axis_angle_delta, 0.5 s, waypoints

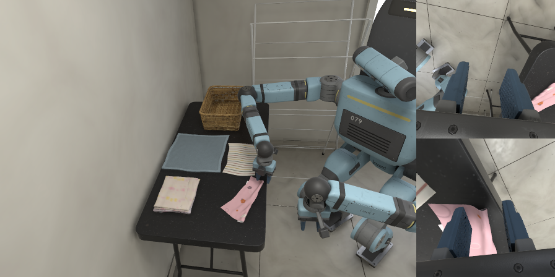R 569 -211 772, 0 0 -100, -47 88 0, 40. L 703 154 912, 0 0 -100, 71 -70 0, 41. Camera 1287 515 1783, -41 -69 -60, -82 57 -9

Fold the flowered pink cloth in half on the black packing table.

right position: -0.5 0.2 1.6; rotation: -0.01 0.01 -1.00 2.5
left position: 0.0 -0.8 -0.2; rotation: 0.00 0.00 1.00 3.5
